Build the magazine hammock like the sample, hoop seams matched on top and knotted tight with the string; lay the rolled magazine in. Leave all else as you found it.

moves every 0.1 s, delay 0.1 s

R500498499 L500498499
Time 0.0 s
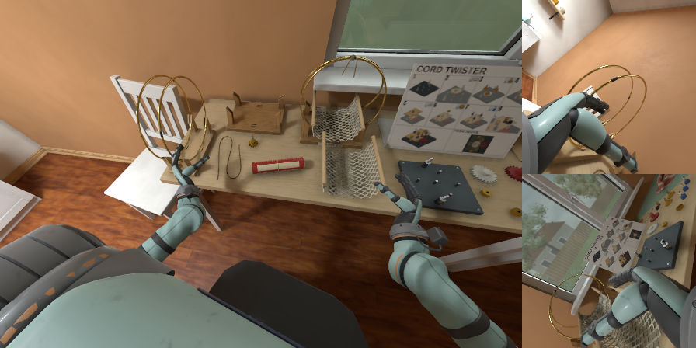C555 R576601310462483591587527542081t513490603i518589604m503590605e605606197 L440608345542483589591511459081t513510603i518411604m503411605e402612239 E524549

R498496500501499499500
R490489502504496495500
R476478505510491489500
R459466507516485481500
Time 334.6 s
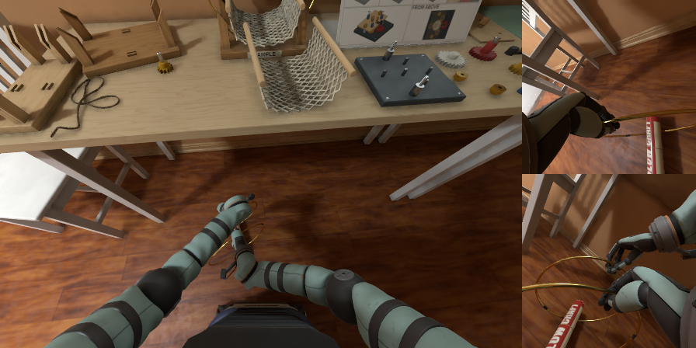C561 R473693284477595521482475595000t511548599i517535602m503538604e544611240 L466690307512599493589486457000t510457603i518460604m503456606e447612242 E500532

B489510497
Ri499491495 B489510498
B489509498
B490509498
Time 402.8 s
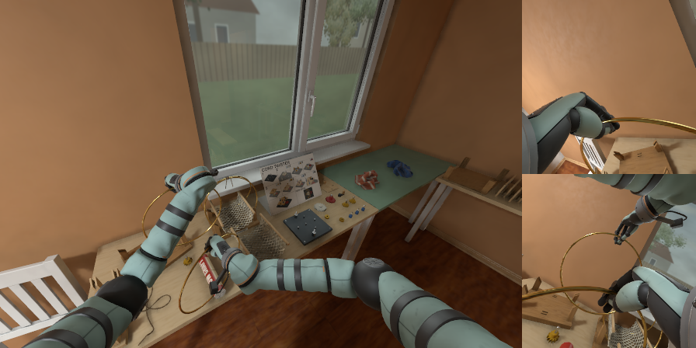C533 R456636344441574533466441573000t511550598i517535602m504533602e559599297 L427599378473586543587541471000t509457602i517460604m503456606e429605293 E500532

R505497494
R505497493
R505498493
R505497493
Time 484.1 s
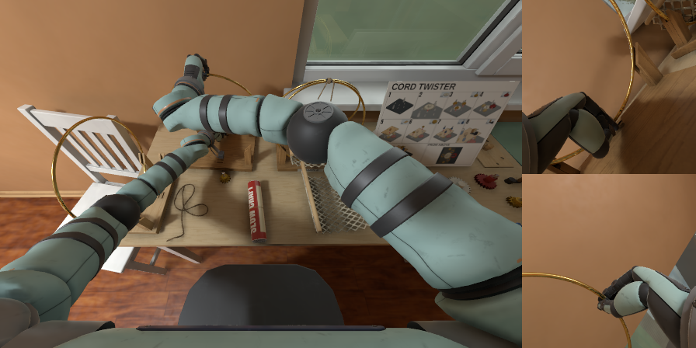C557 R460572378510560579509420560000t513534604i518541605m504539604e521550298 L462641390516585551474553419000t518463568i515461604m505463563e419598284 E500550

hold
Li499499500
R501498498
hold
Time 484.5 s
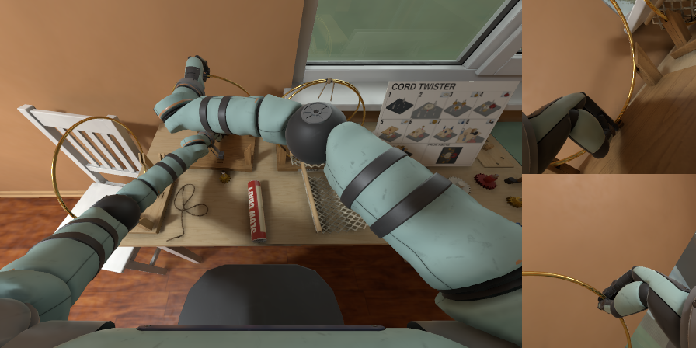C557 R460572378510560579509420560000t513534604i518541605m504539604e521551298 L462641390516585551474553419000t517463568i515462604m505463563e419599284 E500550

hold
R503499498 Li499497501
R504500498 L501499499
R504500499 Li499497501
L501499499i499497501
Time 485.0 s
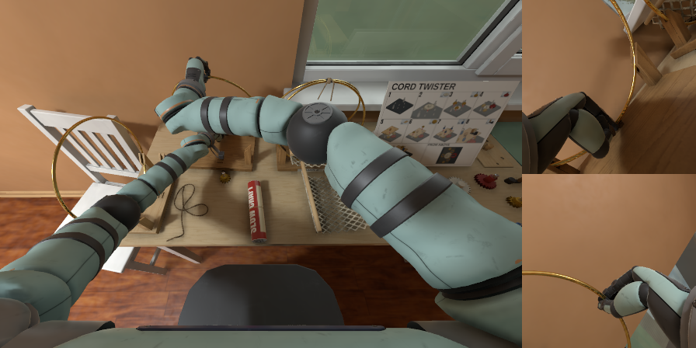C557 R461573378510560579509420560000t513534604i518541605m504539604e521551298 L462642390516585551474553419000t517463568i515461604m505463563e419599284 E500550

R503500499 Li499497501
L501500499
R502499499
hold
hold
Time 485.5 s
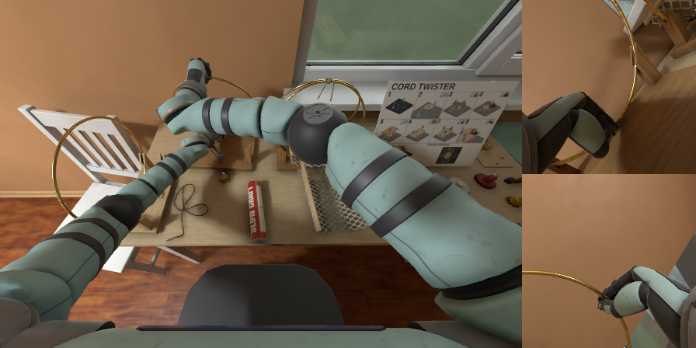C557 R461574378510560579509420560000t513534604i518541605m504539604e522551298 L462642390516585551474553419000t518463568i514459605m505463563e420599284 E500550

R502499500t501506498i499497499m500501500
R502500500t500498500i500505501m499508501
Rt500489501i500514501m499518503 Li500499500
R501498498t500486501i500516501m500514501
R500493493i500515500m500513500
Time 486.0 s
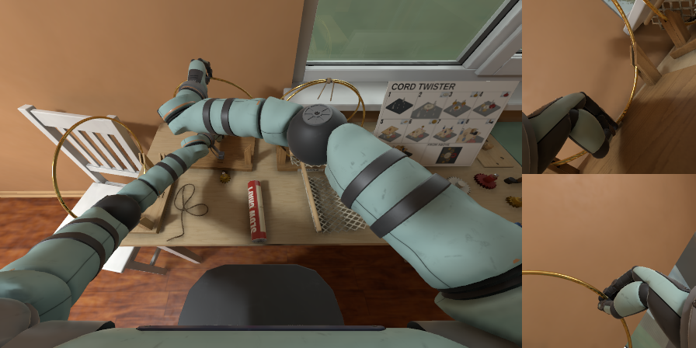C557 R461574379510560579509420560001t513532604i518545606m503546605e522552298 L462642390516585551474553419000t518463568i514458605m505463563e420599284 E500550

R500489487t500493500i500508499 Li500501500
R500487484
R499486483
R499483479e505493503
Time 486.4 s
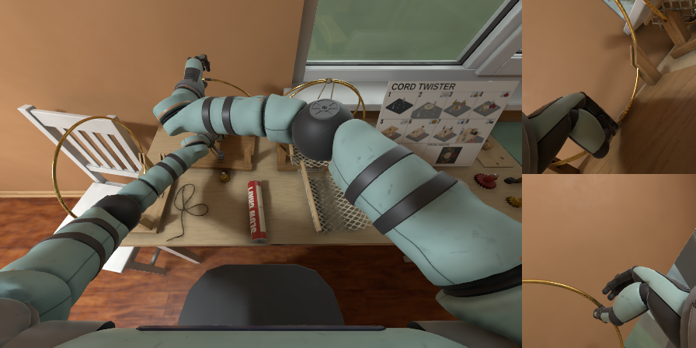C557 R461571374510560579509420560026t513520605i518559605m503558605e524550300 L462642390516585551474553419000t518463568i514458605m505463563e420599284 E500550

R498481475e505492503 L500498499i500502499
R499482477 L500491493
R499485482 L500484486
R500490489 L501479482
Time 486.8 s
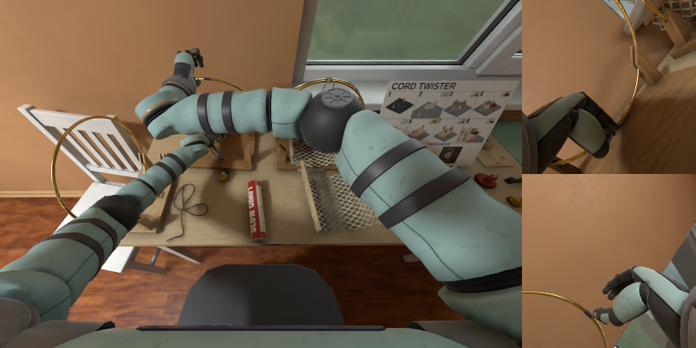C557 R459563365510560579509420560026t513520605i518559605m503559605e527547301 L461640389516585550474553419000t518463568i514460604m505463563e418599283 E500550

R501496495 L500478479
L498475473e477501484
L496474466e473501479
L491477460e471502473
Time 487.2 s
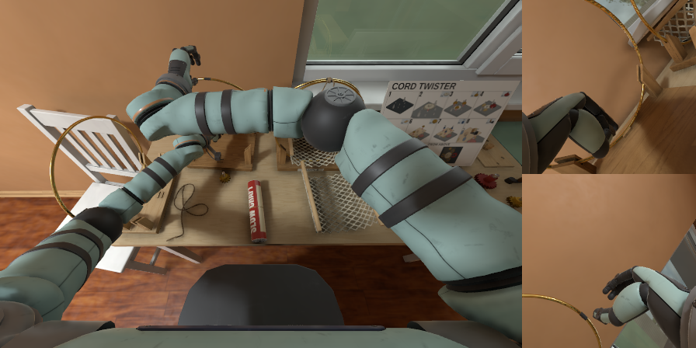C557 R459561362510560579509420560026t513520605i518559605m503559605e527547301 L461631380516585551475553419000t518463568i515460604m505463563e409601276 E500550

L485482456e470501469
L481486455500500500500e471499466
L481487456e472497465
L481488456e473494465
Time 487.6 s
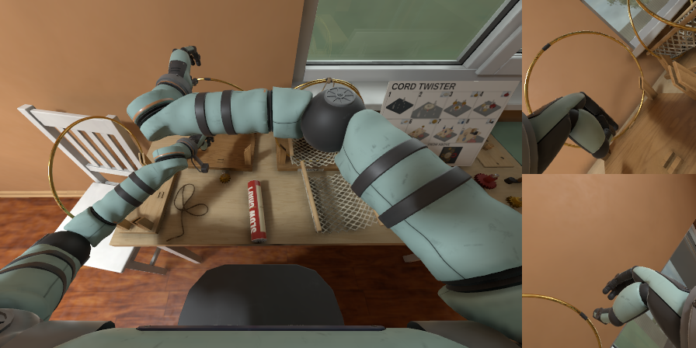C557 R459562363510560579509420560026t513520605i518559605m503559605e527547301 L454623362516585551475553419000t518463568i515460604m505463563e396602263 E500550

L481488456
L481488458
L483489461
L487491468
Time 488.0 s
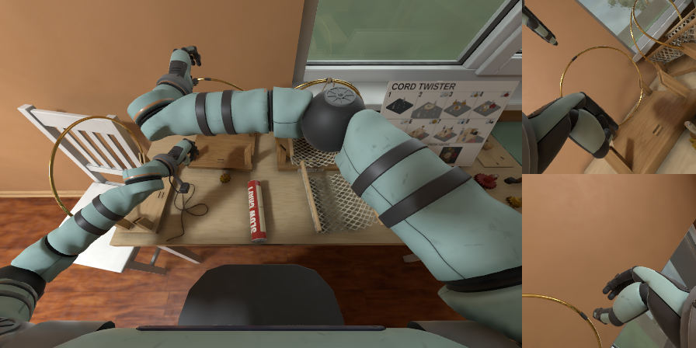C557 R459562363510560579509420560026t513520605i518559605m503559605e527547301 L447619345516585551475553419000t518463568i515460604m505463563e384598246 E500550

L491494477
L495496488
hold
hold
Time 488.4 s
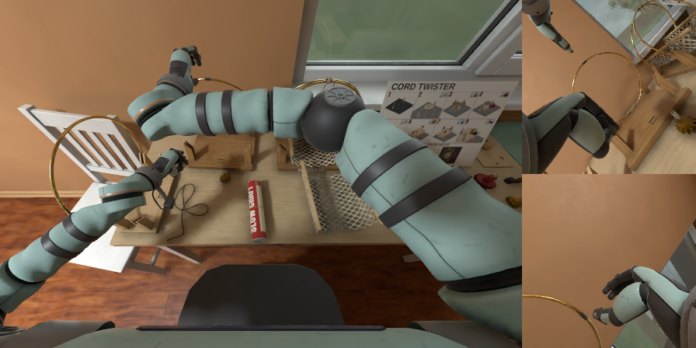C557 R459562363510560579509420560026t513520605i518559605m503559605e527547302 L441616333516585551475553419000t518463568i515460604m505463563e379594237 E500550

L501499499
R501499497t500503500i500498500m500497500
R502501493501498497500t500505499i499499500m500499500
R504505490502495492500t501509498i499497499m500498499
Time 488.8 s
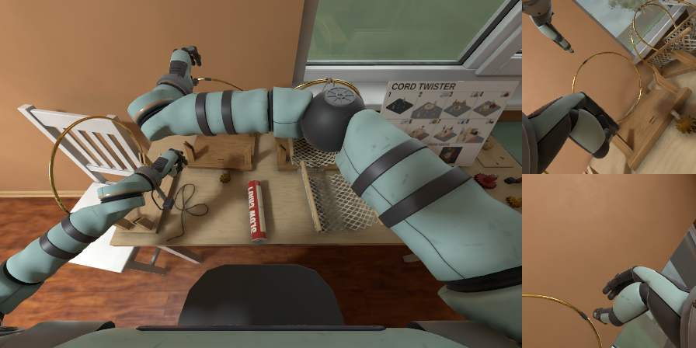C557 R459562363510560579509420560026t513520605i518559605m503558605e527547301 L441616333516585551475553419000t518463568i515460604m505463563e379594236 E500550

R506508487503493488500t500501500i500501500m500499500
R507510484503492486500t500503500i500498500
R507511482503492486500t500505499i500497500m500498500e513497505
R507512482503492485500t500497500i500500501m500499500e512495504
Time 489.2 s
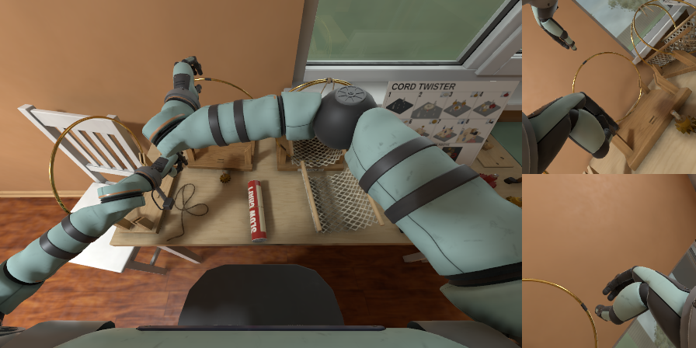C557 R461566358512555582489418556020t513525604i518558605m503557605e533548304 L441616333516585551475553419000t518463568i515460604m505463563e379594236 E500550

R507512482503492485500i500500501e511494504
R507512482503492485500m500501500
R507512482503492485500
R507511482503491485500
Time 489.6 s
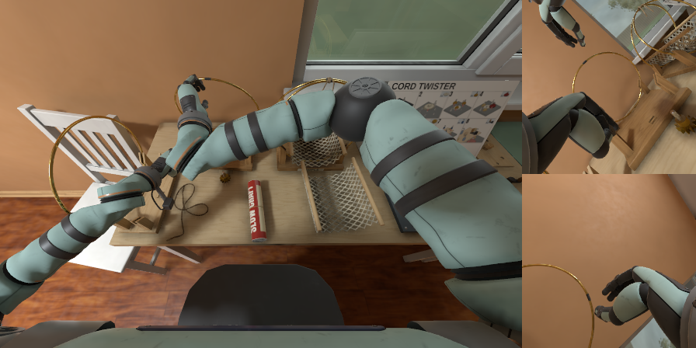C557 R464571350513548587464421549020t513523604i518557606m503556605e538546306 L441616333516585551475553419000t518463568i515460604m505463563e379594236 E500550

R507512482503491485500
R507512482503492485500e503489500 L502497500
R507512482503492485500 L506489505
R507512483503492485500 L509479510500499500500
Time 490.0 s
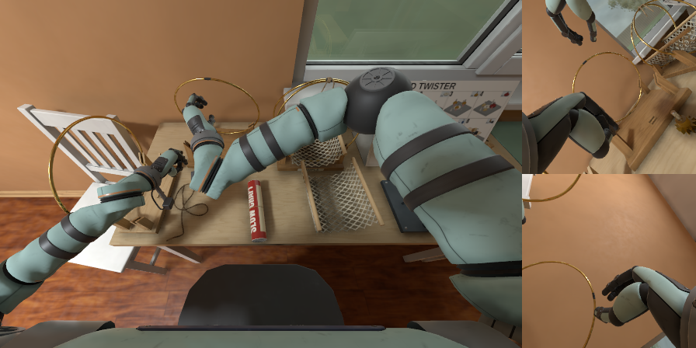C557 R466577343511541591441430539022t513522604i518556606m503556605e542542306 L441616333516585551475553419000t518463568i515460604m505463563e379594237 E500550

R508512483503492485500 L506469512499496497500
R508512483503492485500e500487499 L500462512498493493500
R507511482503492485500e497485498 L491462508498491491500
R507511482503491485500 L483465504498489489500e493488505
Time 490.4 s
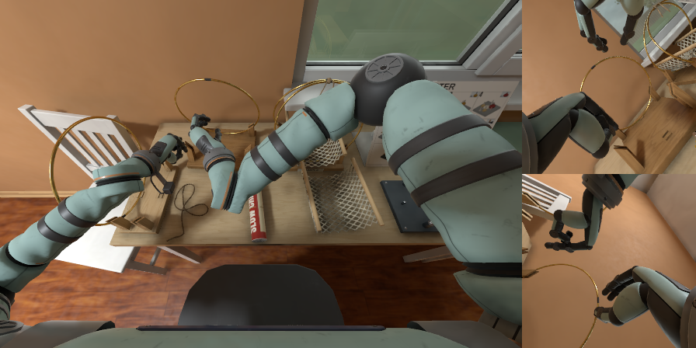C557 R469583336508534594421444527022t513522604i518556606m503556605e543538306 L443604338517585550482553417000t518463568i515460604m505463563e379593245 E500550

R507511482503491485500 L480466502498489488500
R507511482503492485500 L480466501498489488500
R507511483503492485500 L481467502498488489500
R507511485503493486500e492489496 L481467503498488489500
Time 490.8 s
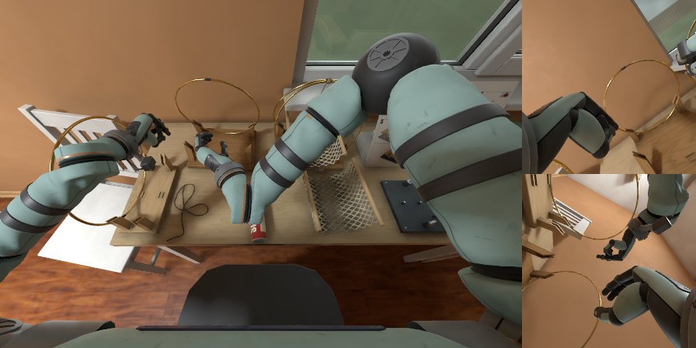C557 R472588328503528596408463513022t513522604i518556606m503556605e542532305 L435589340524583550505551414000t518463568i515460604m505463563e376587246 E500550

R506508487502494489500e492490496 L481466503498488488500
R504505490501496492500e494493497 L481466502498488488500
R502502495501498496500 L480467502498488489500
L480466502498488489500
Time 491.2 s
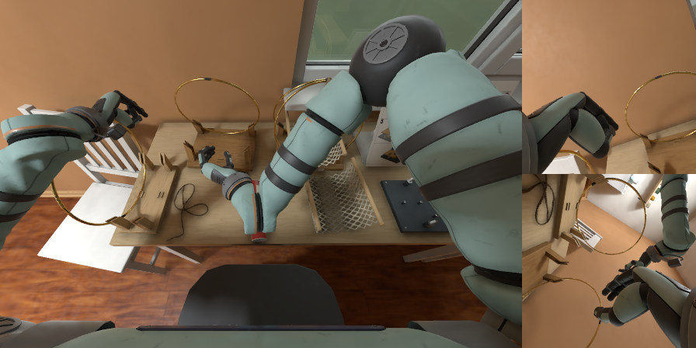C557 R473592323498525597402480503022t513522604i518556606m503556605e539528304 L426575342530580552529544415000t518463568i515460604m505463563e374582249 E500550

L482468502498489489500
L484471501498490489500
L487476501498491492500
L491482500499494495500
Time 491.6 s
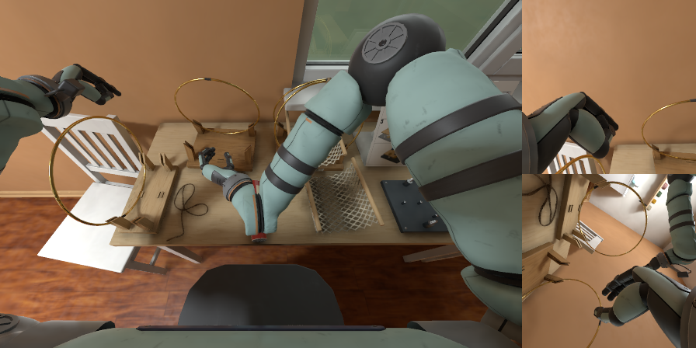C557 R473593323498524597402481502022t513522604i518556606m503556605e539528304 L417561343535576555550534420000t518463568i515460604m505463563e372574251 E500550

L496490500500497497500
hold
L501498499
hold
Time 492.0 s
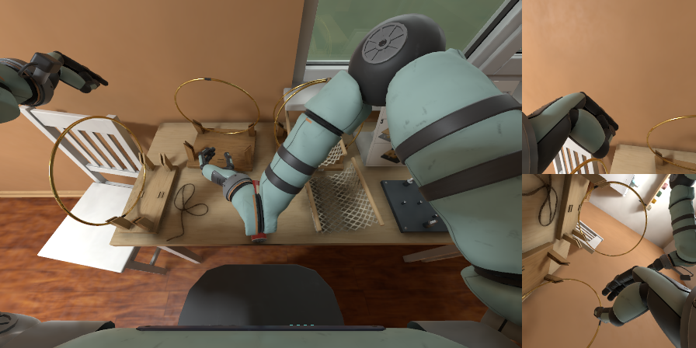C557 R473593323498524597402480503022t513522604i518556606m503556605e539528304 L415557344536575556556531423000t518463568i515460604m505463563e371571253 E500550

hold
hold
hold
R500499498
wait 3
Re509509504
Re527528511
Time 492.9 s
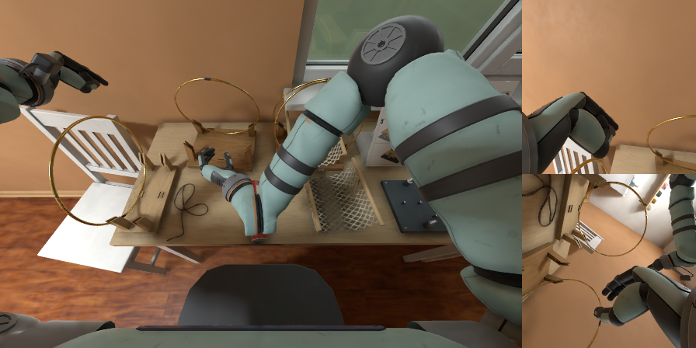C557 R473593322498524597402480503022t513522604i518556606m503556605e538528304 L415557344536575556556531423000t518463568i515460604m505463563e371571252 E500550

Re539543513
Re540550509 L502498499
Re536553502
Re531555496
